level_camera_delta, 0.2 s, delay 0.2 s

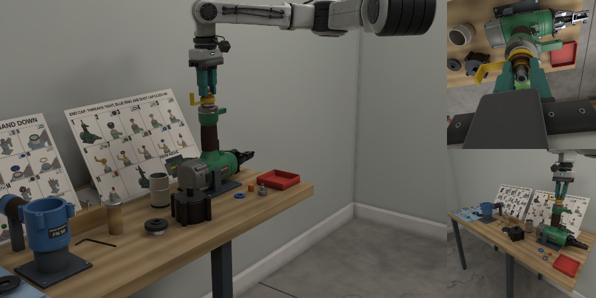R -54 258 1494, 0 100 0, 66 0 75, 25. Camera 555, -1 28 96, 100 3 0

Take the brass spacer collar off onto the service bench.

R499482499500500500475
